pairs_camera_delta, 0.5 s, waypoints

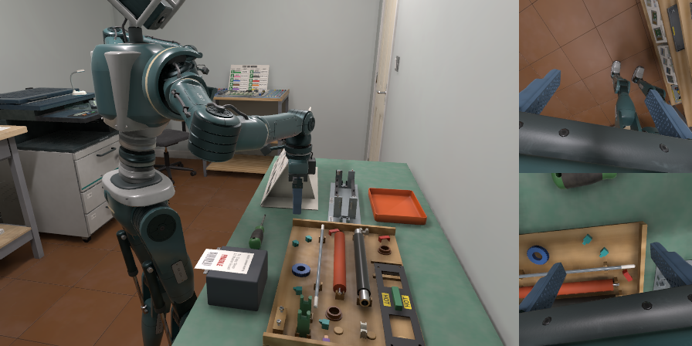R 99 70 957, 1 93 36, 8 -36 93, 110. L -285 -297 1543, 1 94 35, 62 27 -74, 110. Base. Camera 532, -1 -94 -35

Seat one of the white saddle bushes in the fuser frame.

R: position x=+2 y=+27 z=-5 rotation rx=+0.0 ry=+2.0 rz=+0.2 | L: position x=+0 y=+0 z=+0 | base forward=+0 left=+0 turn_left=+0.0
